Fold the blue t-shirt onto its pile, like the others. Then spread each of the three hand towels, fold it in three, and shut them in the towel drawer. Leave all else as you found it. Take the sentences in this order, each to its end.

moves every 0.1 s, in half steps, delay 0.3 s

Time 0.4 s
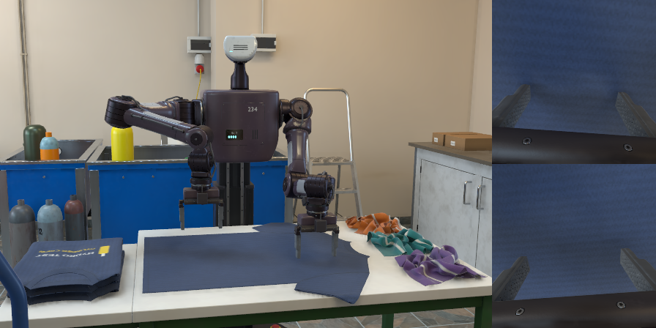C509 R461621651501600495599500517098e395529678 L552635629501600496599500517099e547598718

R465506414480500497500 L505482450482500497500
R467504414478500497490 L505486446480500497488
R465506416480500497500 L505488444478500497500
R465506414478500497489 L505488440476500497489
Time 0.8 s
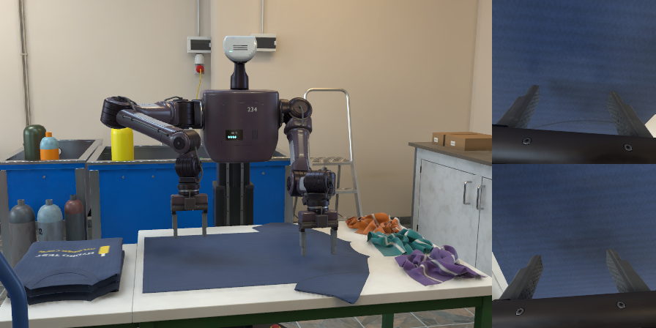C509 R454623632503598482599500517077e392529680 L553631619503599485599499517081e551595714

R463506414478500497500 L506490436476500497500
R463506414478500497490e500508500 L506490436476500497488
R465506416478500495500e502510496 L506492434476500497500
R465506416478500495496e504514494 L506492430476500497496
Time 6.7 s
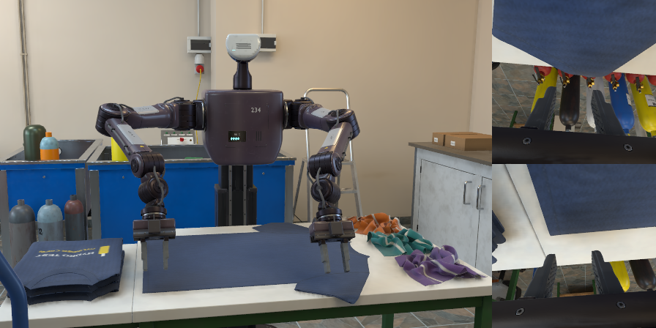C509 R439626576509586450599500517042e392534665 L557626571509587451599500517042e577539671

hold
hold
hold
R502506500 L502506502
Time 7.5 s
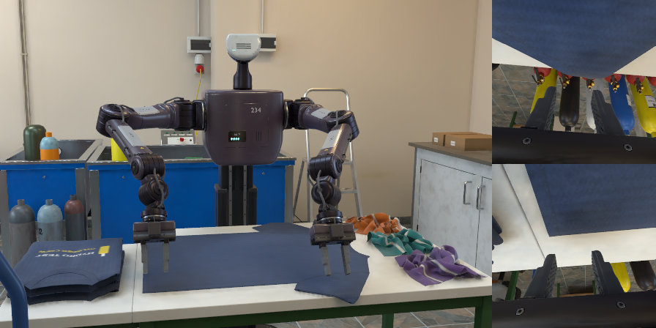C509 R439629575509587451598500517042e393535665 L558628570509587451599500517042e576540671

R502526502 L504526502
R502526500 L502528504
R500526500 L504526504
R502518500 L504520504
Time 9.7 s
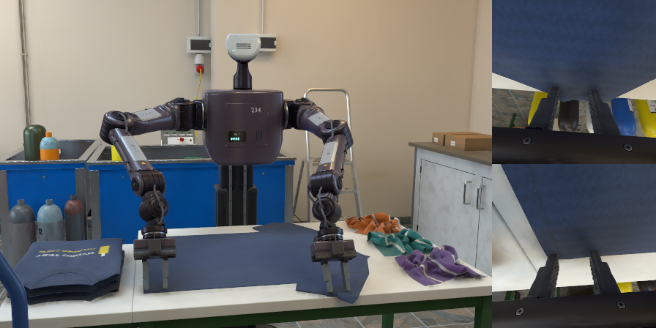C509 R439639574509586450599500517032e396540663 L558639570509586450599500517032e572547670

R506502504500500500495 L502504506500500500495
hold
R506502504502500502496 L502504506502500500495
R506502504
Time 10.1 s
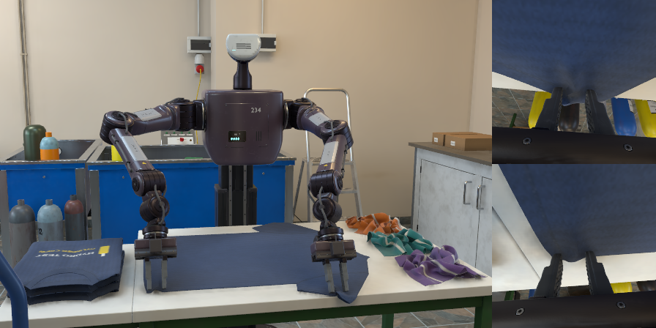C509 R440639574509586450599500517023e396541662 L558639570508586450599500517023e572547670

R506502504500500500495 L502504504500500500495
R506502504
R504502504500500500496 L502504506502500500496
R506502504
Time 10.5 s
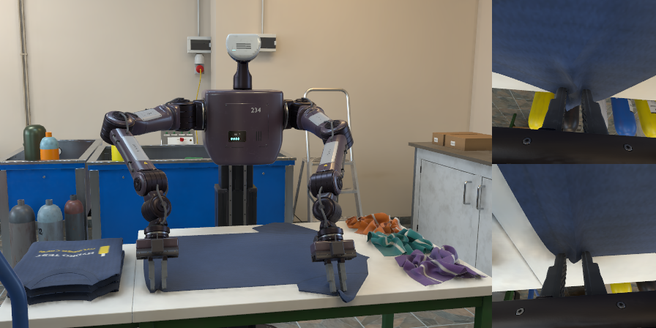C509 R441639574508586451599500517014e397541662 L558639570508586450599500517013e572547670

R504502504502500500497 L502504506500500500497
R506502504
hold
R504502504
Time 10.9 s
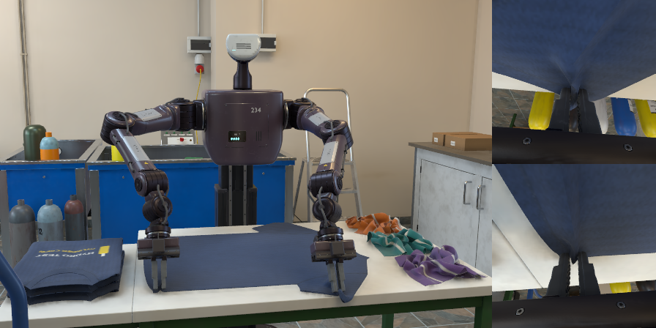C509 R442639574509586450599500517006e397541662 L558639570508586450599500517004e572547670

R504502504
hold
hold
hold
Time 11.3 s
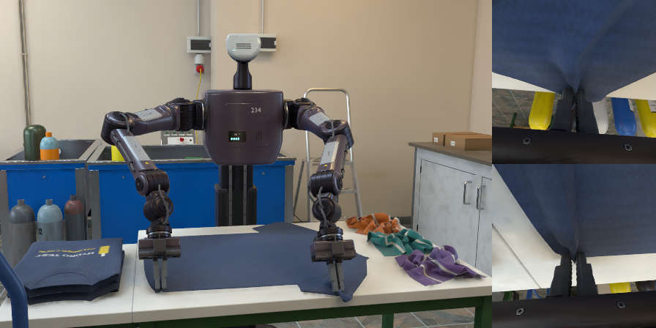C509 R442639574509586451599500517006e397541662 L558639570508586450599500517004e573547670

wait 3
Le492520500
Re510498493 Le498530506
L502502506e498534506
Le496532506
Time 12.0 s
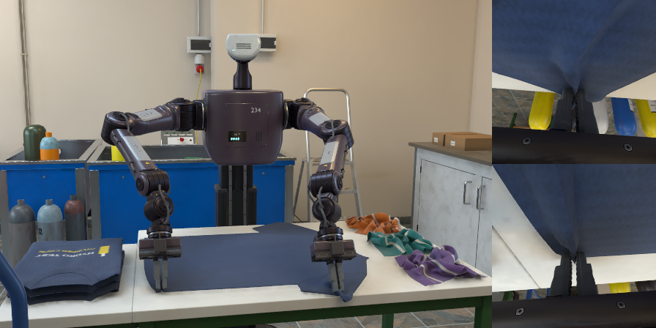C509 R442639574509586451599500517006e397541662 L558639570509586450599500517004e573548671

R502502504 Le496532508
Le496532508
Le494534508
Le492532508
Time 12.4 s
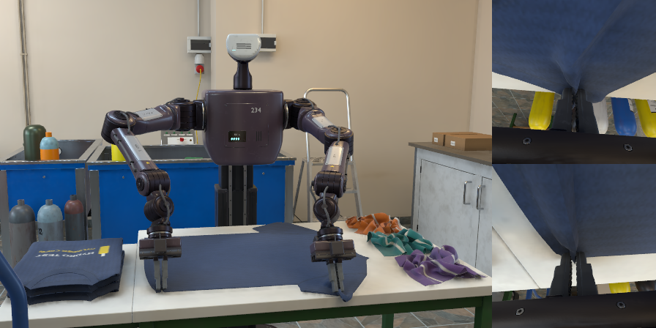C509 R443639574509586451599500517006e398540661 L558639570508586450599500517004e575555673

Le492530508
Le492530508
Le489532509
Le489532511
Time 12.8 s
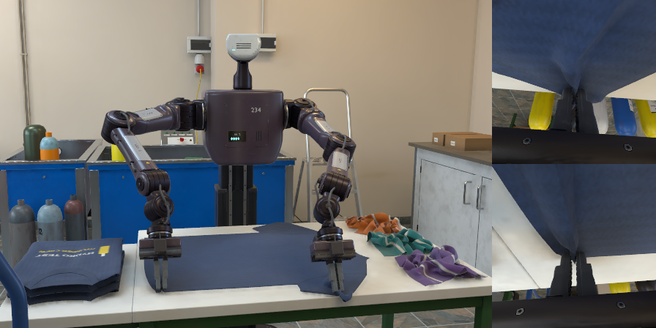C509 R443639574509586451599500517006e398540661 L558639570508586450599500517004e575561675

Le487532511
Le485532511
Le483530511
Le481528511
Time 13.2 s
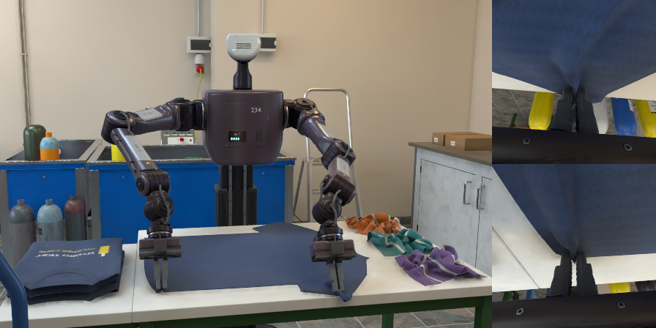C509 R443639574509586451599500517006e398540661 L558639570508586450599500517004e575568679

Le479528511
Le477528511
Le475526511
Le473524508
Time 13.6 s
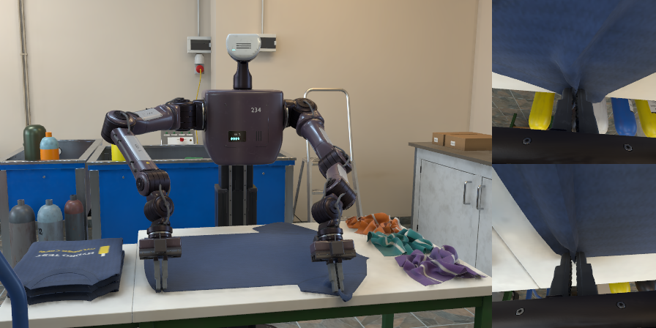C509 R443639574509586451599500517006e398540661 L558639570508586450599500517004e573575682

Le471522508
R502498504 L502496506e478518507
R500494506 L502484508
R500486508498500500500 L501468510498500500500
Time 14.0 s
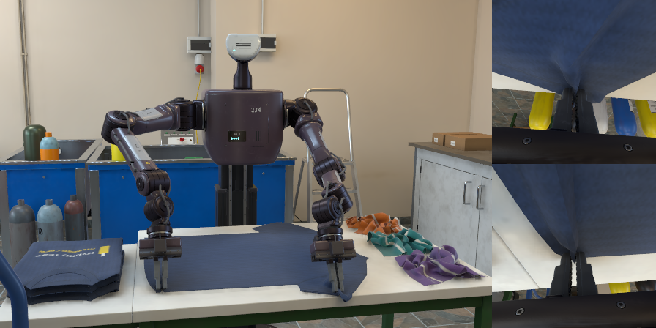C509 R443639574509586451599500517006e398540661 L558639570508586450599500517004e568581685

R499476510496500500500 L499452516496498500500
R499472514496500500500 L499448522496500500500
R499472514496500500500 L499448524496500500500
R497474514496500500500 L497452526496500500500
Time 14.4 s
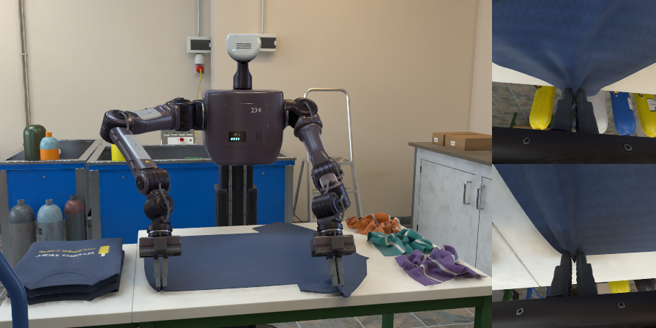C509 R443636575509586450599500517006e395539663 L558633572509586450599500517004e568585688

R499476514496500500500 L494454530
R497478516 L496454532498500500500
R497478520496500500500 L496458536496500500500
R497478522 L496460538
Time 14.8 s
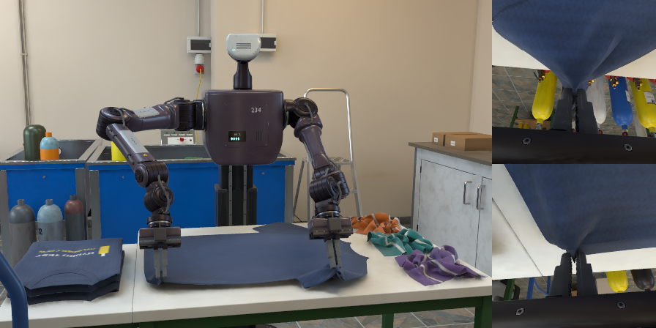C509 R442631578509584447599500517006e391537666 L557622577509584447599500517004e569589693

R497480522496500500500 L494462542498500498500
R499480522 L494464542496500498500
R497482522498500500500 L493468544
R497484524496500498500 L493470546498500500500
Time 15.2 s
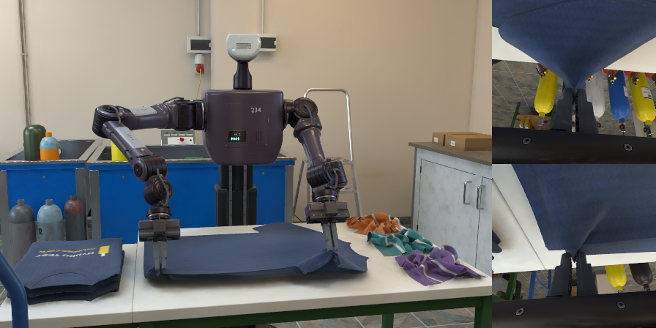C509 R441627582509583445598500517006e387536670 L556613585509583445599500517004e568593698

R497486526 L493472548498500500500
R495486526498500500500 L493476550498500500500
R497486526496500500500e487492513 L493478550496498500500
R497488526 L493482550
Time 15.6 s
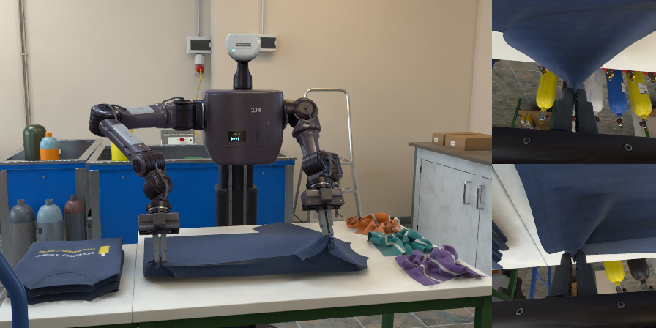C509 R440624587510582443598500517006e383535675 L554607595510582443599500517004e564598704

R495488526498500500500 L493484552498500500500
R496490528496500500500 L493486554498500500500
R496492528 L493490554498500500500
R494494528498500500500 L491494554496500500500
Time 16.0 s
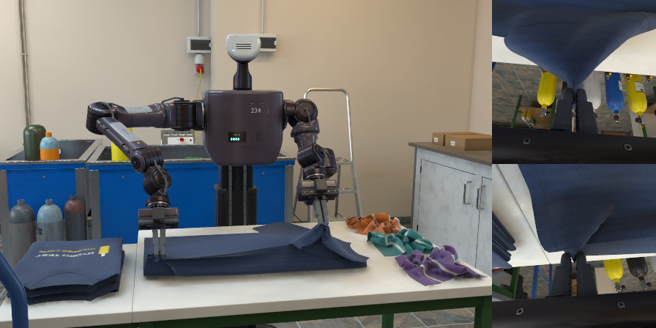C509 R439621592511581442598500517006e379534679 L552603606510580441598500517004e560603712

R494496528496500500500 L491498554
R496498528 L493500554498500500500
R496498528498500500500 L493504554498500500500
R494498528496500500500 L493506554496500498500
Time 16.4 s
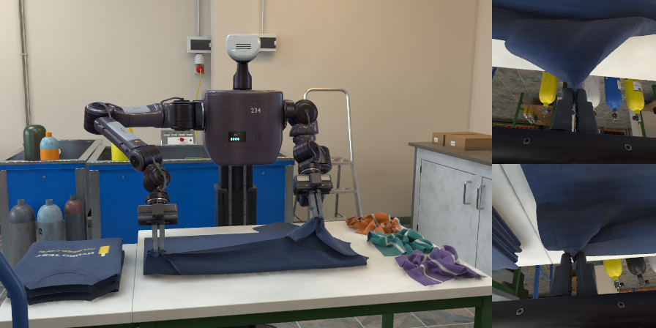C509 R438620598511579439598500517006e376535685 L550601617510579439598500517004e558607722

R496500530496500500500 L491508554
R496504528 L493512552498500500500e517502547
R495506526496500500500 L493516550498500500500e529496548
R495506526 L493520550496500500500e551490547
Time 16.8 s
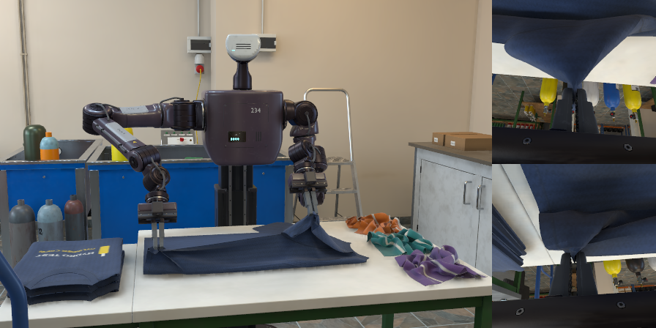C509 R436620604511578438598500517006e373535691 L548602629511577438598500517004e562608733

R497506526496500500500 L493522550e570484544
R499508526 L493524548496500500500e584472535
R497512524496500498500 L493528544e601458520
R497514522 L492532542498502500500e616440503
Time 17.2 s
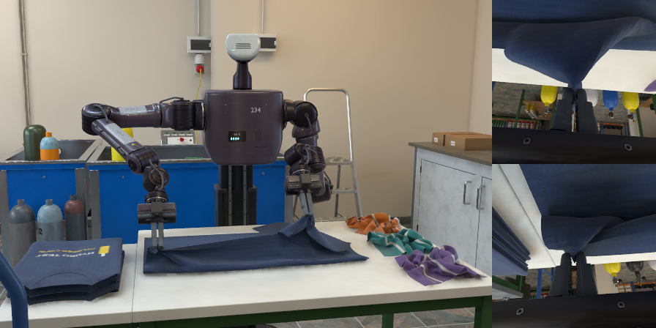C509 R435622609511576436598500517006e371536696 L546607639511576436598500517004e574606743

R495514520496500500500 L490534539496502500500e628416475
R497514518496500500500 L492532534e617408453
R499512514 L497530526498500502500e583412445
R499510512498500500500 L495528522498502502500
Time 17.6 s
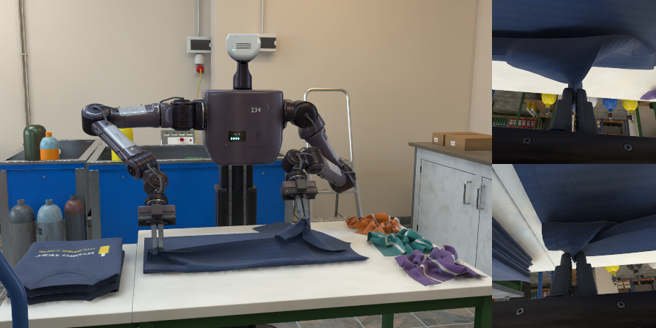C509 R434625614512574434598500517006e370537700 L544613649512574434599500517004e600592743

R497510512498500500500 L497526520
R497508510 L497524516
R500508508498500500500 L497526516500500500500
R500508508496500500500 L499526516498500500500
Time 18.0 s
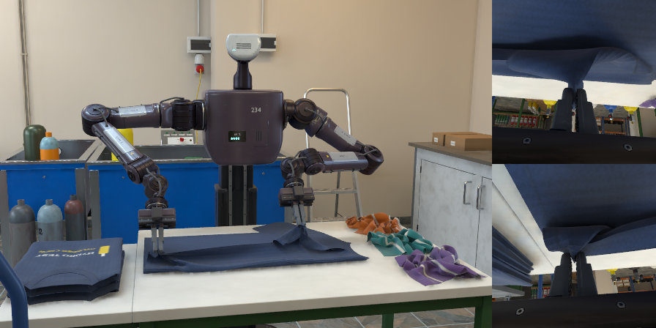C509 R434628616512573433599500517006e369537701 L543619653511573432599500516004e616572729

R500508508 L501528514498500500500
R500512508498500500500 L501532516
R500514508 L501538518500500500500
R498514508496500500500 L503536514498500498500
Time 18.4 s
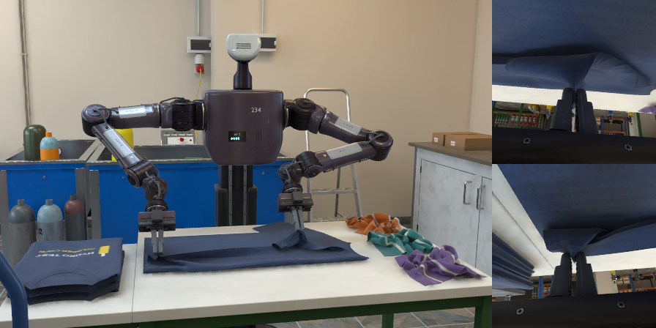C509 R434630618512572432599500517006e369538701 L543625656511572431599501517004e618556714

R500510506 L505528510498500498500
R500506504 L504520508
hold
L504502506
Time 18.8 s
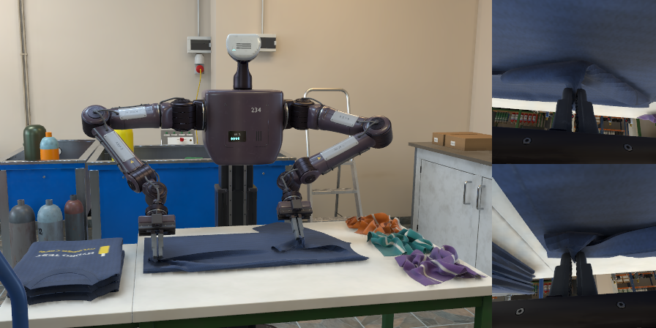C509 R433633619512571430599500517006e370539700 L543632658512571430599500517004e612545697

hold
hold
hold
hold
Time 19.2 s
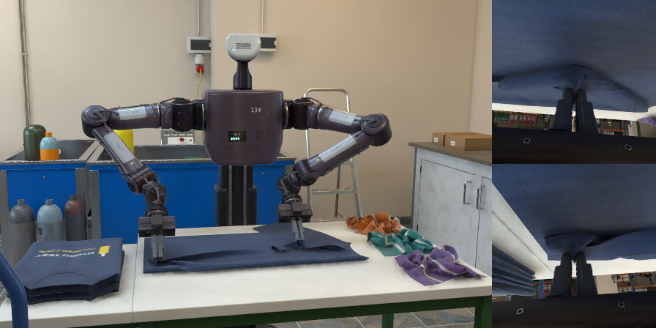C509 R433634619512571430598500517006e370539700 L543633659512571430599500517004e611544696

L502502502
R500498502
hold
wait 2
R502496498 L502492496e504506506
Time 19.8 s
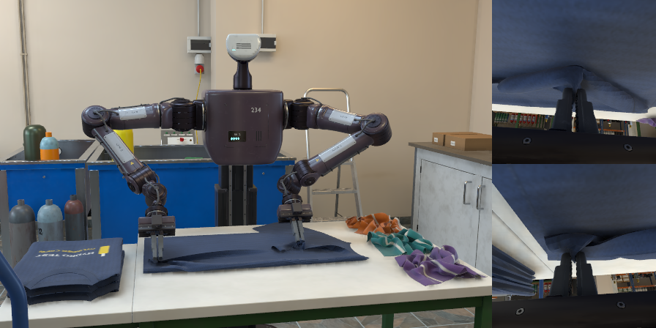C509 R433634619512571430598500517006e370539700 L543633658512571430599500517004e611544696

R502494496 L503484490e513512519
R502492492 L503478484e522524537
R503490490 L505474480e525534548
R505490488 L507474478e523536551
R505490488 L507474474e517538547
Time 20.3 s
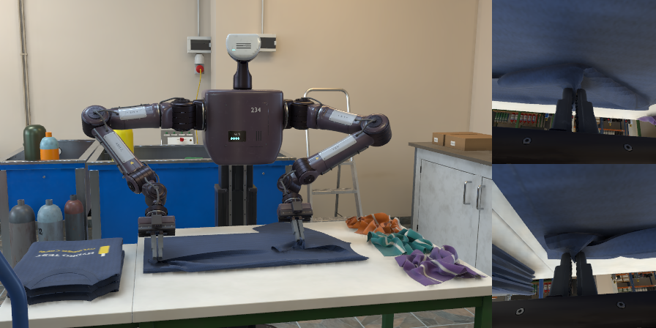C509 R433633618512571430598500517006e370538699 L543631657512571430599500517004e613547700

R503492486 L506476472e508540537
R503494484 L506480468e503536526
R503496482 L508484466498500500500e497526518
R503496482 L508486466e496520508
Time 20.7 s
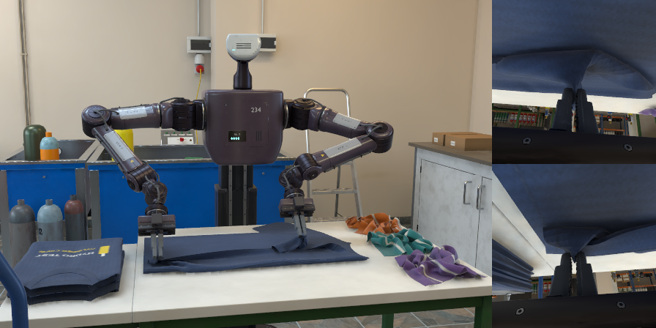C509 R434631615512571430598500517006e370538698 L544626651512571431599500517004e617555710

R505496482 L506486468e492516498
R505496482 L506488468e491510489
R505496480 L506490466e491506489
R505498480e507506484 L506492466e493504488
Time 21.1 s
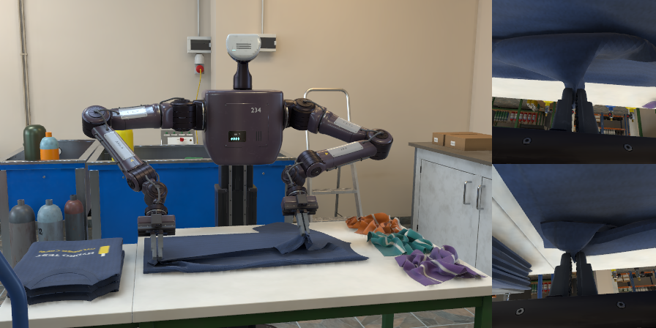C509 R434631610512571430598500517006e371539695 L546623644512571430599500517004e616560713

R503500484 L505500476e494498492
R502502492 L505508488e498494496
R502502500 L502518504e502488498
R500506508 L497526516
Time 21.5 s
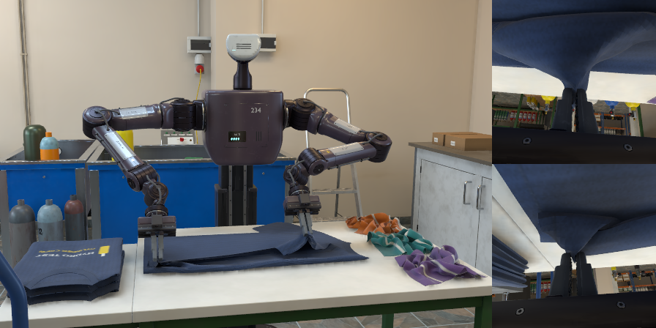C509 R435631606512571430599500517006e373539692 L547621636512571430599500517004e615561711

R497506510 L497528522
R497506512 L497528524
R499506512 L497526526
R499504512 L497524526
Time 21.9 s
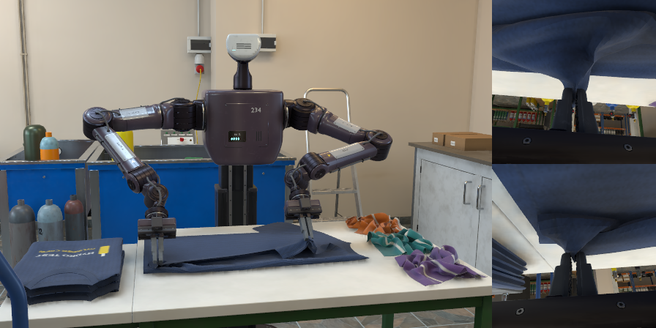C509 R435632606512571430598500517006e373540691 L547626637512571430599500517004e616559710

R499502510 L497518520
R500502508 L499512514
hold
L502502504
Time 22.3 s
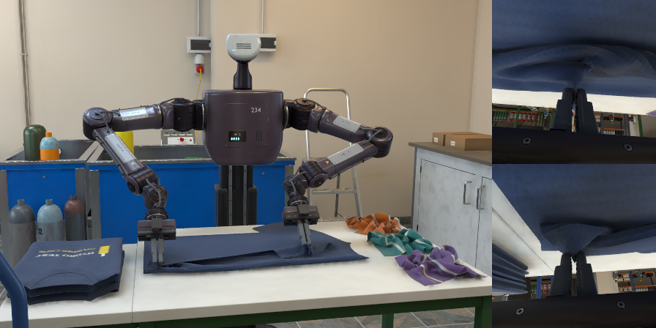C509 R435633608512571430599500517006e372540692 L546632642512571430599500517004e616555708

hold
hold
hold
hold
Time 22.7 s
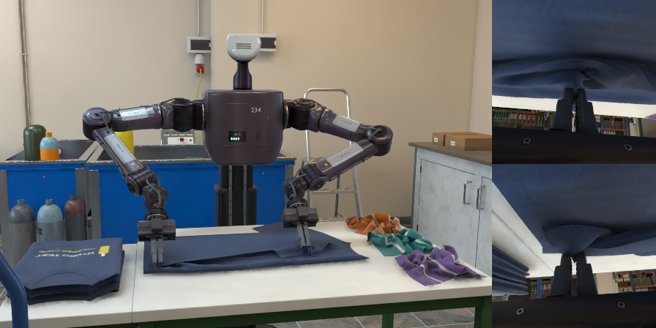C509 R435634608512571430598500517006e372540692 L546633643512571430599500517004e616555708

hold
R502492498 L502488496
R502486492 L503476488
R501480488 L503466482
R501476484 L505460476e495528514
R501474482 L508456472e492526506
R501474482 L506456468e486526495
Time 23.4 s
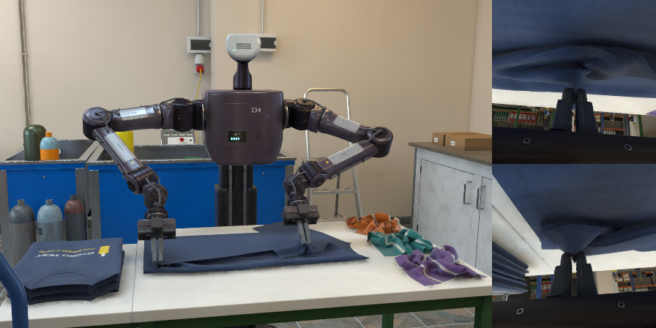C509 R435631606512571430598500517006e372540692 L546628640512571430599500517004e616558711

R503476480 L508460466
R503480482 L508462466
R503480480 L508462464
R503480480 L508462462
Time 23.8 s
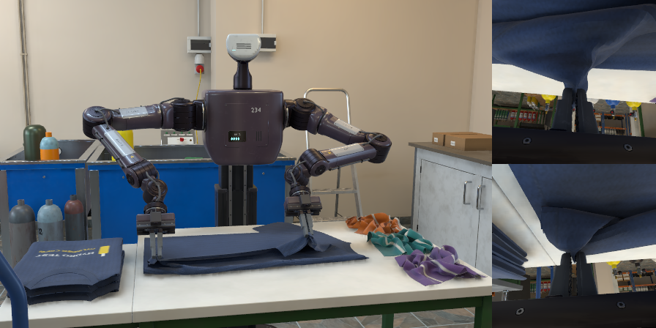C509 R435626602512571430598500517006e373539692 L547619633512571430599500517004e614563711

R503484480 L508466460
R503486480 L508468458
R503488480 L509472456
R503488480 L509474456
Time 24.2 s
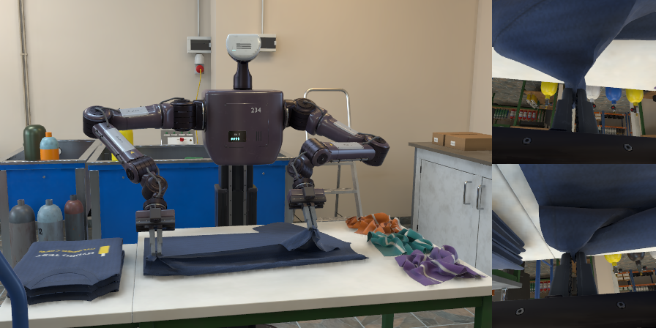C509 R436622597512571430598500517006e374538690 L549611624512571430599500517004e611564706

R503488482 L511474457
R503488482 L509476456e489484475
R503490482 L511476455
R503490482 L511478455
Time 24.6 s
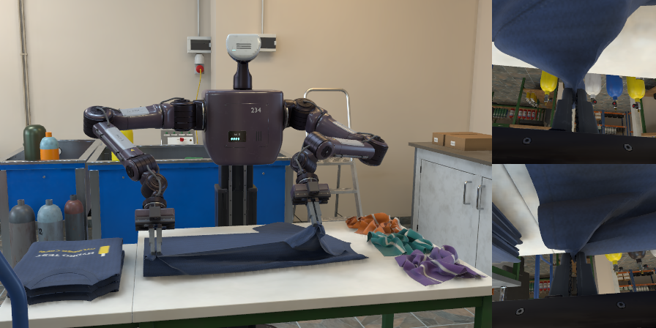C509 R436620592512571430598500517006e375538687 L551606614512571430599500517004e609563702

R505490482 L509478454
R505494482 L509482456
R503504488496500500500 L506504472496500500500
R502516496492500498500 L505524488492500498500
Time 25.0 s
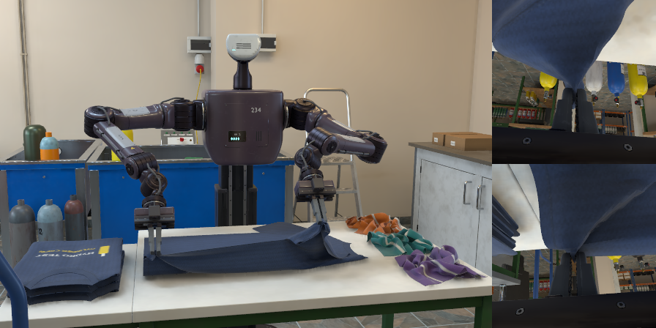C509 R437619588512571430598500517006e377537684 L553601603512571430599500517004e606560697

R500516500492500498500 L504528500492500498500
R500508502494500500500 L502518506494500500500
L502510506
R502502502
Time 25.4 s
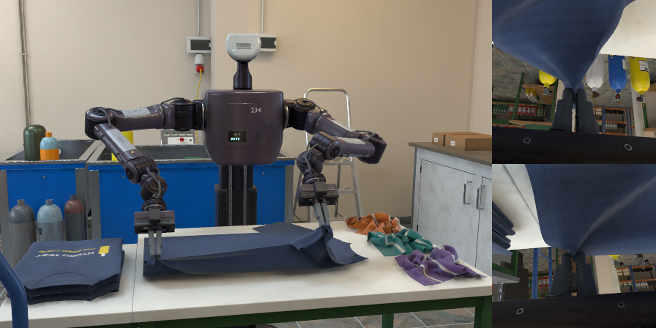C509 R437621586513568428598500517006e377539683 L553605599513568428599500517004e607561697

hold
L500498502
R500496504
R500496504
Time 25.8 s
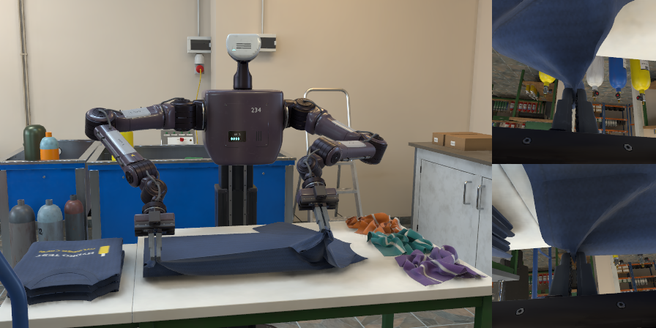C509 R437622586513567427598500517006e377539683 L554606599513567427599500517004e607561699

hold
hold
hold
hold
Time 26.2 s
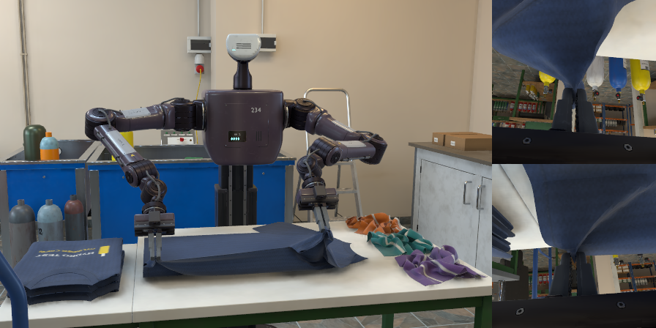C509 R437622586513567427598500517006e377539683 L553606599513567427599500517004e607561698

hold
R502500500 L502502492
R502502498 L505506480502500500500
R502504494502500500500 L508510468504500500500
R502504492504500500500 L508514460506500502500
R502506492 L508520458506500502500e480494473
R502506492502500500500 L508522460506500500500
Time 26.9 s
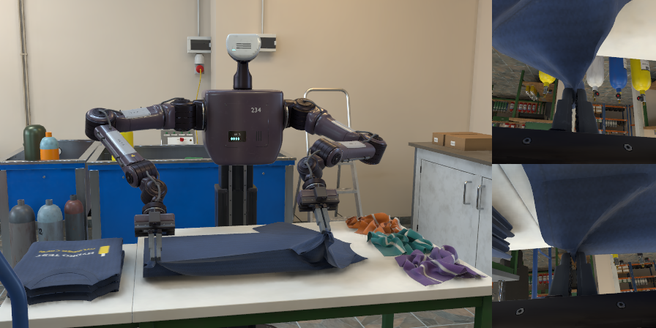C509 R437623585513567427598500517006e378539682 L554607596513568428599500517004e605561696

R502506494504502500500 L508524462506500500500
R502506494504502502500 L508528466506500502500
R502506494 L508530468506500502500
R502506494502500500500 L508534470506500500500
